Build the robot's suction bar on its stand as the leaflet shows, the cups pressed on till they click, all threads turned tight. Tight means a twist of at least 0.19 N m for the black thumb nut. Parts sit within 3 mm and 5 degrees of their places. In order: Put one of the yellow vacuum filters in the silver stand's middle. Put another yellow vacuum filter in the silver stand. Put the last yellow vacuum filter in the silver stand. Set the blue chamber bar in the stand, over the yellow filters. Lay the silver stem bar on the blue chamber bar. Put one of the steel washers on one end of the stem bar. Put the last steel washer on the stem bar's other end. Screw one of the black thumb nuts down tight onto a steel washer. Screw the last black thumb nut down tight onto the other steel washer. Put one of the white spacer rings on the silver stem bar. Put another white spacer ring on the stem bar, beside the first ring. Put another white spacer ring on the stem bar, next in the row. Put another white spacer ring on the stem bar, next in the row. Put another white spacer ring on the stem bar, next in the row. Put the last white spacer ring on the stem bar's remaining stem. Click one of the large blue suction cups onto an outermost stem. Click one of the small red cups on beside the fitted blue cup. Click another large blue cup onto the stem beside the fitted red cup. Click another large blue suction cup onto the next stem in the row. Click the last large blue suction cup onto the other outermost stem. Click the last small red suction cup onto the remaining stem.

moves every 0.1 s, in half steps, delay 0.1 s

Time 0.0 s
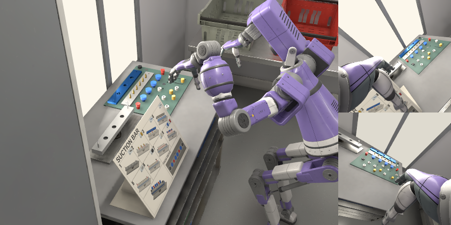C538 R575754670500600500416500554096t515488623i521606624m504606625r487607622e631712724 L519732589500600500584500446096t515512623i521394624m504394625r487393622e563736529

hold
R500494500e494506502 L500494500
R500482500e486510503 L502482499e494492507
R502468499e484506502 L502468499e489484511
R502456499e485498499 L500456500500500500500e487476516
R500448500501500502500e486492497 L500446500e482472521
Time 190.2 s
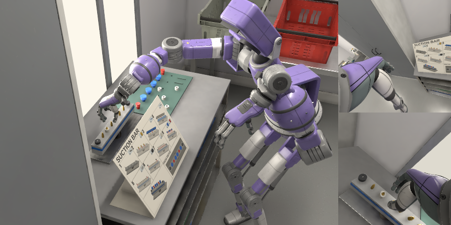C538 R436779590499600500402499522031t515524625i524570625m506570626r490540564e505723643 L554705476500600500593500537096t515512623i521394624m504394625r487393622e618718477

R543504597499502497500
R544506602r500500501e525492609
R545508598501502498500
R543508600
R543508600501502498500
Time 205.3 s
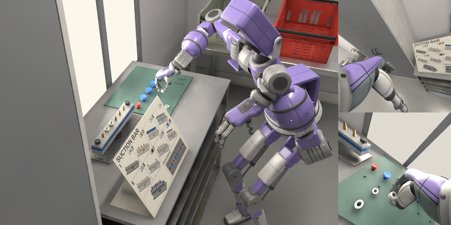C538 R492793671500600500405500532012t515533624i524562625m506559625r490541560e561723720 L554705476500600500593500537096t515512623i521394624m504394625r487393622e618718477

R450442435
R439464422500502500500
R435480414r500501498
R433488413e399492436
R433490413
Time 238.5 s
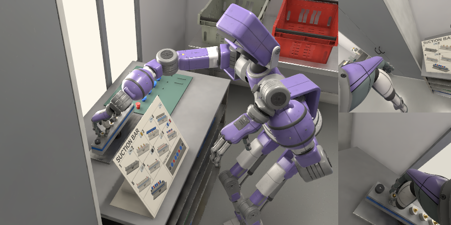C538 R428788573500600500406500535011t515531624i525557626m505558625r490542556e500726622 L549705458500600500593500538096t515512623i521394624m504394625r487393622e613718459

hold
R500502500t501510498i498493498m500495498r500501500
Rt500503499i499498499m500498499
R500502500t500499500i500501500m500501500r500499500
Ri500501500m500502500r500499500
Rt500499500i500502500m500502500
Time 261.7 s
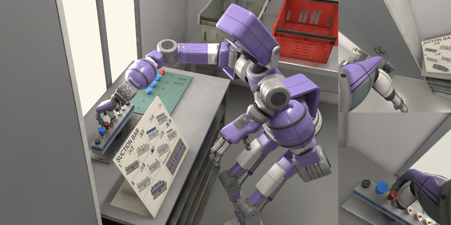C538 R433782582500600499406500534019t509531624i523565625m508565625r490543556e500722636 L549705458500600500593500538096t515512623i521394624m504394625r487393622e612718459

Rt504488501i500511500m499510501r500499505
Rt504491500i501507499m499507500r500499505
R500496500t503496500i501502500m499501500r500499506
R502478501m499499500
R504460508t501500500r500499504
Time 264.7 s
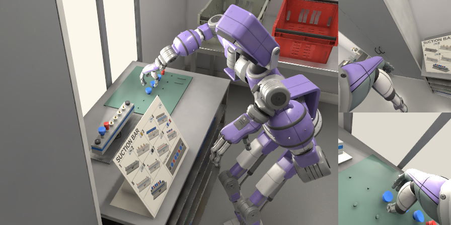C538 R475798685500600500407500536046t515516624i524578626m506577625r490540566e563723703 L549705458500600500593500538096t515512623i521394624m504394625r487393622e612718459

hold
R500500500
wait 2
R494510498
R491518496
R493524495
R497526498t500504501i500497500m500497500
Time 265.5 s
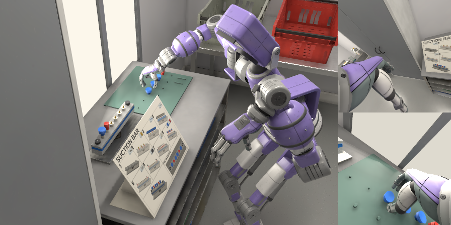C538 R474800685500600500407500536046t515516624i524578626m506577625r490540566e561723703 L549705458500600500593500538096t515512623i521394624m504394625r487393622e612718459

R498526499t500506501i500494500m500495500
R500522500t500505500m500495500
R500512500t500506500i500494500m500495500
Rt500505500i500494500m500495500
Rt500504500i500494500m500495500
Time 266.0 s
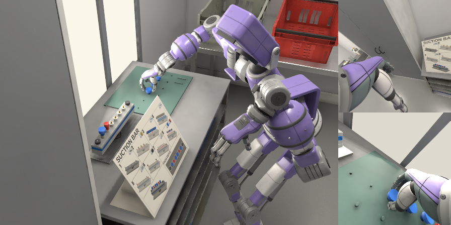C538 R473806684500600500407500536034t515522625i524571626m506572625r490540566e558723702 L549705458500600500593500538096t515512623i521394624m504394625r487393622e612718459

Rt500505500i500494500m500495500
Rt500501500i500499500m500495500
Rt500505499i499496499m500498499
Rt501514496i498492497m500495497r500500498
Rt502522493i498488496m500492496r500500497
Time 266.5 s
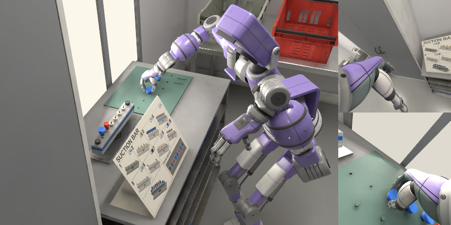C538 R473806684500600500407500536027t515525625i524567626m506567626r490540566e558723702 L549705458500600500593500538096t515512623i521394624m504394625r487393622e612718459

Rt501518495i499491497m500493497
Ri499490498r500500497
R500496500t502517495m499492497r500500497
R500482500i498490497
R500462500t502518495r500501497
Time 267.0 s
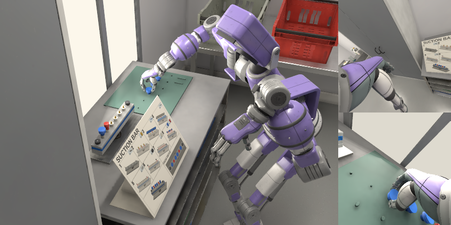C538 R473806684500600500407500536024t515527624i524566626m506567625r490540561e558723702 L549705458500600500593500538096t515512623i521394624m504394625r487393622e612718459

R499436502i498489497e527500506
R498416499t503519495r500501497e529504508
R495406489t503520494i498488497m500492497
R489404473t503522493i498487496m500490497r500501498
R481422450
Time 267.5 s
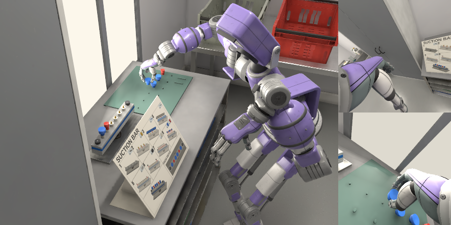C538 R473788684499600500407499536024t515527624i524566626m505566625r490542557e564723704 L549705458500600500593500538096t515512623i521394624m504394625r487393622e612718459

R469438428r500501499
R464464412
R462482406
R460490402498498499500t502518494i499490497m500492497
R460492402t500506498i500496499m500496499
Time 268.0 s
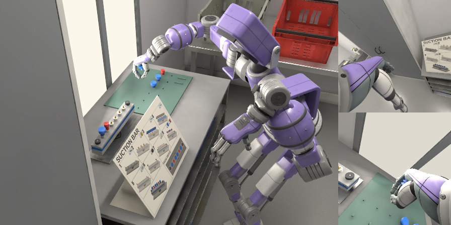C538 R465774664500600500407500536000t517544619i522555622m505557622r490543556e550722700 L549705458500600500593500538096t515512623i521394624m504394625r487393622e612718459

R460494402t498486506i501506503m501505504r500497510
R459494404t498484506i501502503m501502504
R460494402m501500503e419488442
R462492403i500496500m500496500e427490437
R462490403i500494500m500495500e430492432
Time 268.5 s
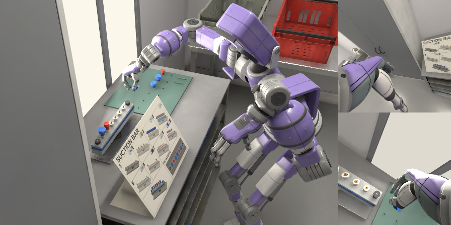C538 R454772638501600499406501535011t515532625i524558626m506558625r490540565e528720687 L549705458500600500593500538096t515512623i521394624m504394625r487393622e612718459

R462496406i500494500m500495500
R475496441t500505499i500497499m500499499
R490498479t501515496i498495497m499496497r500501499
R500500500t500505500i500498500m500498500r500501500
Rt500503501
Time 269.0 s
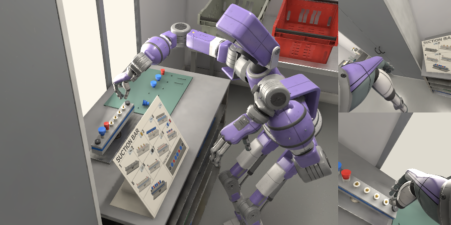C538 R447771620501600500406501535001t515536624i523551624m506552624r490540566e515719673 L549705458500600500593500538096t515512623i521394624m504394625r487393622e612718459

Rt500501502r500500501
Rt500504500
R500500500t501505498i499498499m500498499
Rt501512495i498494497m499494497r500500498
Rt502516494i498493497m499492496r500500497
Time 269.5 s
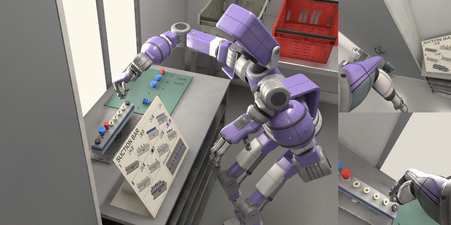C538 R447771620500600499406501535000t515540625i524550626m507551625r490540566e515719673 L549705458500600500593500538096t515512623i521394624m504394625r487393622e612718459

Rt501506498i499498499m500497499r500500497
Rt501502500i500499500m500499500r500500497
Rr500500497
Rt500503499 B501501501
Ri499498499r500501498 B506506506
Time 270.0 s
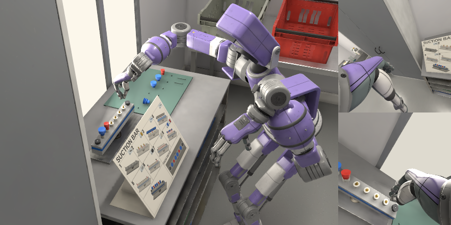C538 R447771620500600499406501535000t515541624i524550625m506550625r490541561e515719673 L549705458500600500593500538096t515512623i521394624m504394625r487393622e612718459

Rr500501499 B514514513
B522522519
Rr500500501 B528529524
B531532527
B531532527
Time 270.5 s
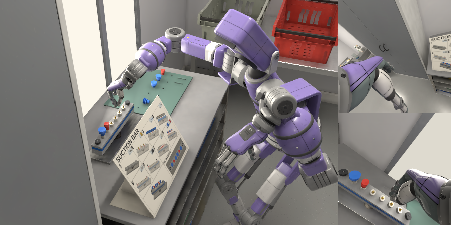C538 R441771600500600499405501530000t515541624i524550625m506550625r490541560e506719657 L552705444500600500590500543096t515512623i521394624m504394625r487393622e615718448

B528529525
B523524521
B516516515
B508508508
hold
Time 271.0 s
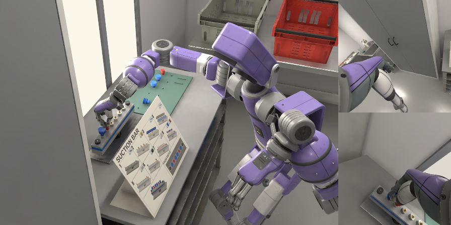C538 R434771567501600500402501522000t515541624i524550625m506550625r490541561e494719629 L557705420500600500587500550096t515512623i521394624m504394625r487393622e620718430

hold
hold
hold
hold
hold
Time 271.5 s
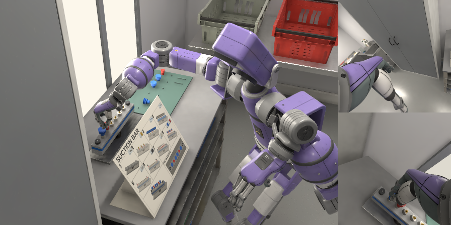C538 R434771566500600499402501521000t515541624i524550625m506550625r490541561e494719628 L558705420500600500586500551096t515512623i521394624m504394625r487393622e620718430

hold
Ri500499500
Rt500495501i502510502m499496497
Rt500480503i501527504m498488480r500500501
Rt498461502i496544501m499489463r500499503
Rt500457499i492542497m500498458r500499505
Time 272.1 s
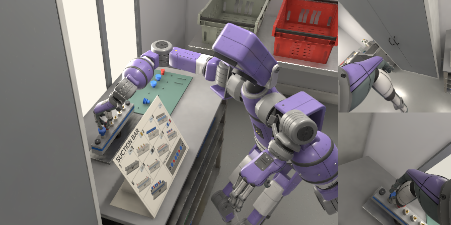C538 R434771566500600499402501521010t515529626i525569629m505540612r490541561e493719628 L558705420500600500586500551096t515512623i521394624m504394625r487393622e620718430

Rt501468496i493527495m502506471
Rt501482496i494513496
hold
Rt500496499
hold
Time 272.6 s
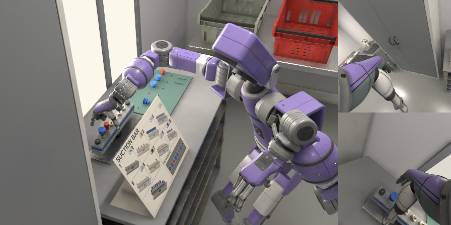C538 R434771566500600499402501521072t515488623i515605624m506544575r490540566e493719628 L558705420500600500586500551096t515512623i521394624m504394625r487393622e620718430

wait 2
R506502520503510497500t500510502i500490502
R512506541505520491500t500515502i500484502
R518510557507526490500t500515501i500485501
R521512566507530487500t500510500i500489500
R521512571508534486500t500509499i500490499
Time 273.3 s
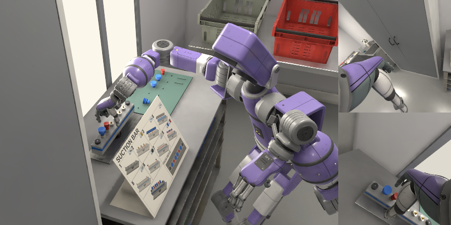C538 R437772575506600503407505536048t515503625i515589626m506544575r490540566e495719630 L558705420500600500586500551096t515512623i521394624m504394625r487393622e620718430

R521512571511534485500t500512500i500489500
R522512574511534485500t500511500i500495500
R523512573509534484500t500504500i500496500
R521512571509536484500t500502500
R520512570509534487500t500499500i500497500
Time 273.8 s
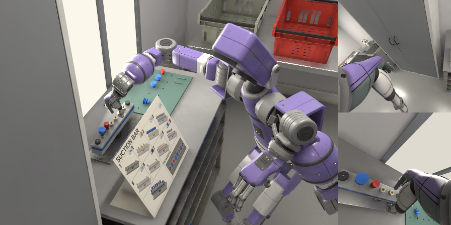C538 R443775595521598506424513564030t515515625i515578625m506544575r490540566e498720636 L558705420500600500586500551096t515512623i521394624m504394625r487393622e620718430

R520512573509534487500t500508499i501490499m500500498r500500499
R522512574511534485500t500501500i500499500m500500499r500500501
R522512574511534485500t500501500i500502500e511494515
R521512571509534487500m500500501r500500501e510496512
R522510574509534487500t500499500
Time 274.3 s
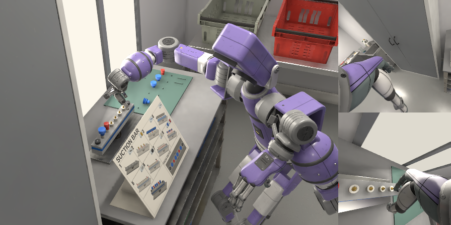C538 R450779614535593505450514585026t515518624i515575625m506544573r490540567e501721640 L558705420500600500586500551096t515512623i521394624m504394625r487393622e620718430

R523512575509534484500
R523514575509534484500
R522514574509534487500
R522512574509534487500
R521512571509534487500
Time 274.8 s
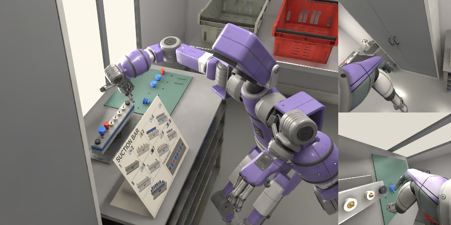C538 R456782634548588499481511598027t515517624i515576625m506544574r490540567e504722643 L558705420500600500586500551096t515512623i521394624m504394625r487393622e620718430

R523512575509534487500e497498500
R522514574509532487500e496494496
R521516571509532487500
R521524571509532487500
R520538561507524490500
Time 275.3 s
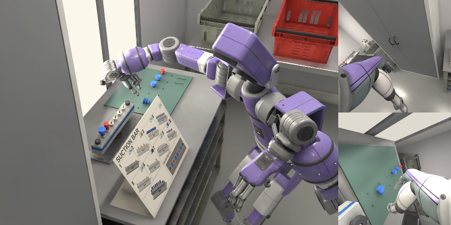C538 R463785653557581489514504599027t515517624i515576625m506544574r490540567e503723642 L558705420500600500586500551096t515512623i521394624m504394625r487393622e620718430

R515550549505514494500
R508548527503506497500
R503536508
R500522503
R500512500
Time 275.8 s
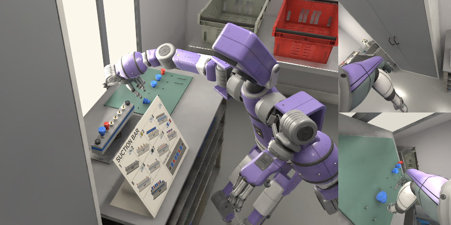C538 R465796662559579485524500597027t515517624i515576625m506544574r490540567e500728638 L558705420500600500586500551096t515512623i521394624m504394625r487393622e620718430

hold
R499502499
hold
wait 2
R509516502
R517534502
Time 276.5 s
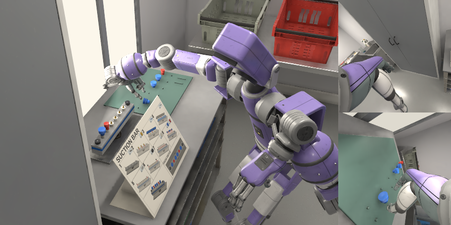C538 R465797662559579485524500597027t515517624i515576625m506544574r490540567e500729638 L558705420500600500586500551096t515512623i521394624m504394625r487393622e620718430

R517538502
R511532500
R508530497
R508528497
R506516497
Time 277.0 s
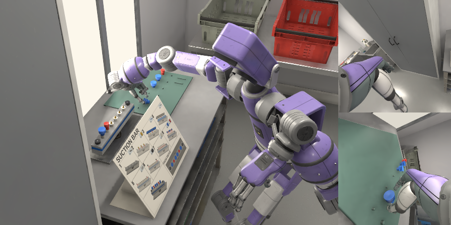C538 R469806662559579485524500597027t515517624i515576625m506544574r490540567e501732638 L558705420500600500586500551096t515512623i521394624m504394625r487393622e620718430

hold
hold
Rt500503500i500498500
Rt500506500i500496500
hold
